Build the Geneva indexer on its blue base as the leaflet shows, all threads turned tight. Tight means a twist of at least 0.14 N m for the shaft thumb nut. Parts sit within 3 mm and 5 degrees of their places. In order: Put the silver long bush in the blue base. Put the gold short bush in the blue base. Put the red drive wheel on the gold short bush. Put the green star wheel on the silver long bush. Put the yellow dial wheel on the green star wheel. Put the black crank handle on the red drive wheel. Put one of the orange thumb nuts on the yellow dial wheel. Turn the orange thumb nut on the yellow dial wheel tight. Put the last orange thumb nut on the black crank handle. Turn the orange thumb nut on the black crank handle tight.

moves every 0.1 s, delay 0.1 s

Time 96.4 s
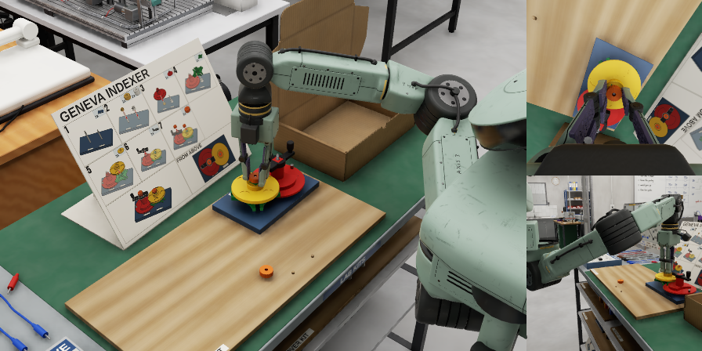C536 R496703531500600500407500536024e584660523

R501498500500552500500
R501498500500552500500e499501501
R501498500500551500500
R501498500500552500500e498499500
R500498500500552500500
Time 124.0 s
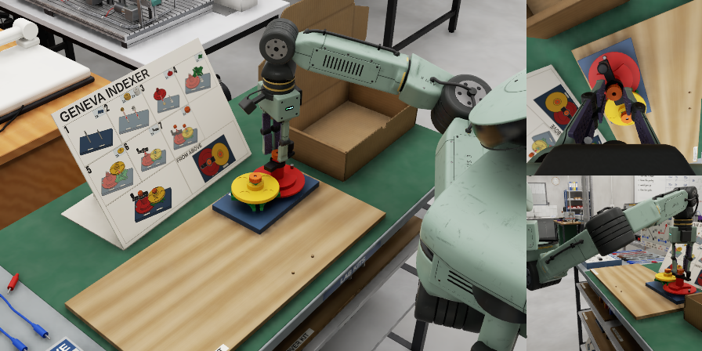C536 R508699546500600500558500419029e592659522

R500500500500445500500e497515507
R500500501500445500500
R500500500500445500500e497509504
R500501500500446500500e500498499
R500500499501445499500
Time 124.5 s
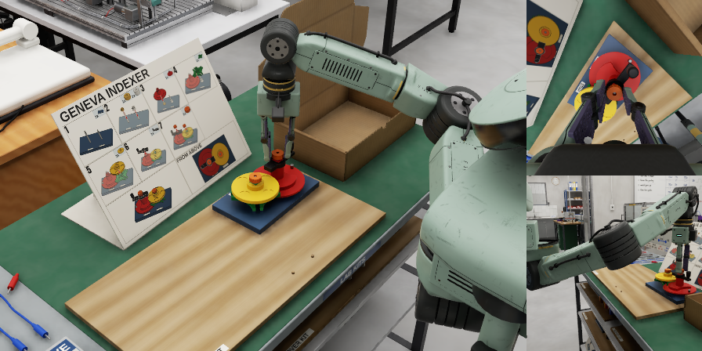C536 R507699546499600500599501517029e591667525

R500499500501445500500e499499500
R500500500500446500500e500497499
R501500500500446500500e500502501
R500500500500445500500e499499500
R499501500500445500500e499499500
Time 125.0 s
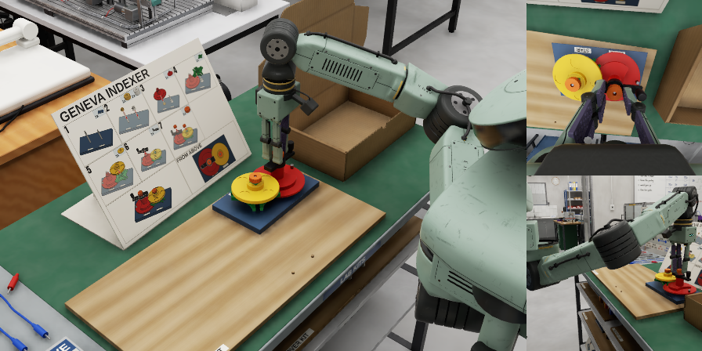C536 R508698546500600500546500589029e591667526

R500500500500445500500e498504502
R500500500500445500500e500499500
R500500500500444500500e500500500
R500500500500446500500e501496498
R500500500500446500500e500498499
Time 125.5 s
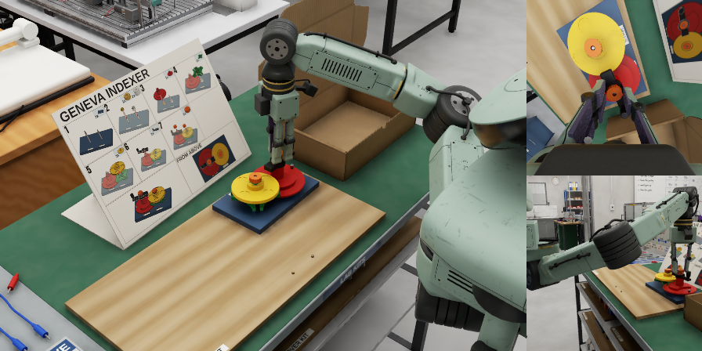C536 R508698546500600500447500585029e590667526

R500500500501446500500e499502501
R500500500500446500500e500499500
R500500500500445500500e500502501
R500500500500445500500e500500500
R500500500500446500500e500498499
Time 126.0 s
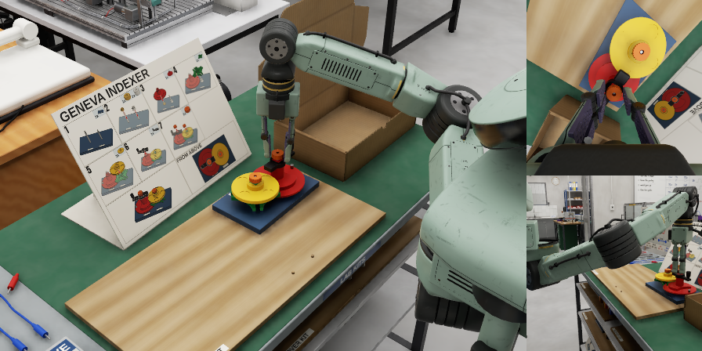C536 R507698546500600500400500498029e590667526

R500500500500445500500
R500500500500450500500e498510504
R500501501500469500500
R501499500500488500500
hold
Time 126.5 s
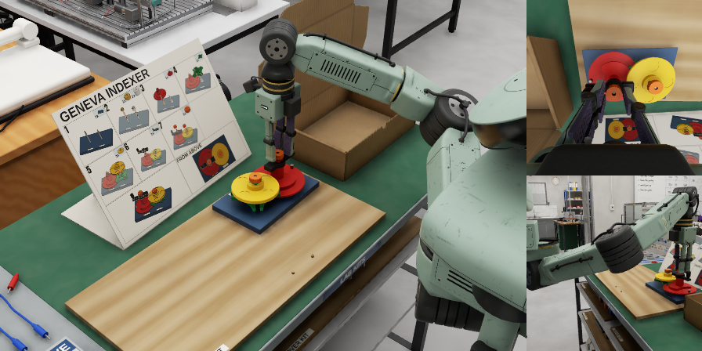C536 R507699546500600500438500422029e590669527

R500500500500500500488
hold
hold
hold
hold
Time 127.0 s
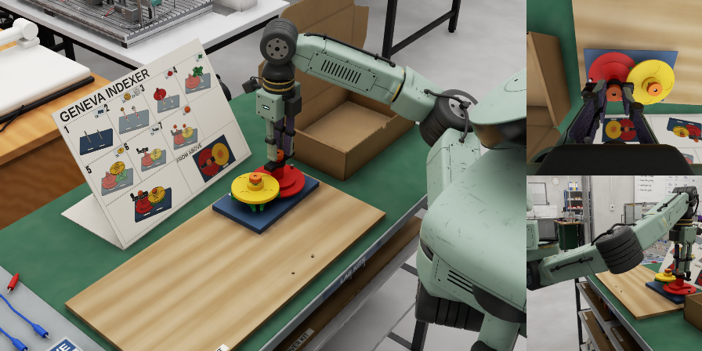C536 R508698546500600500439500421024e590670527

hold
hold
R500500500500500500504
hold
hold
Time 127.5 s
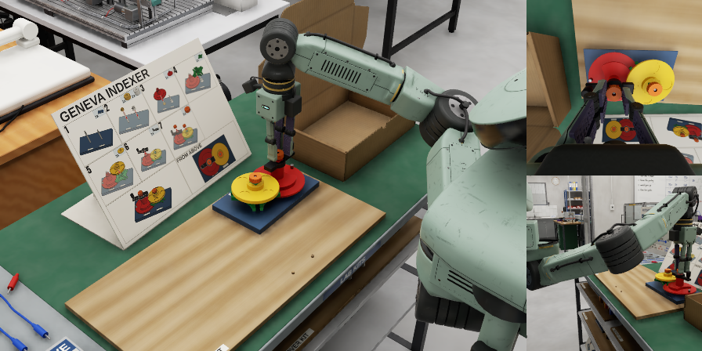C536 R508698546500600500439500421024e590670527

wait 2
R500500500500523500500e501495498
R500500500500546500500e503488495
R500500500500553500500
R500500500500555500500e504486494
R500500500500555500500
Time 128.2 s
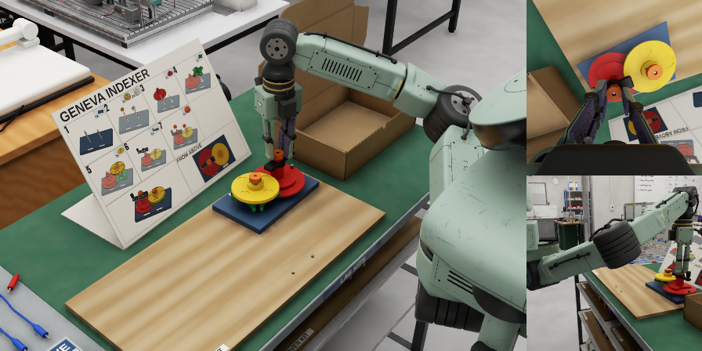C536 R507698546500600500407500463024e591666525

R500500500500555500500e503484492
R500500500500555500500
R500501500500555500500
R500500500500555500500e501494497
R500500500500554500500
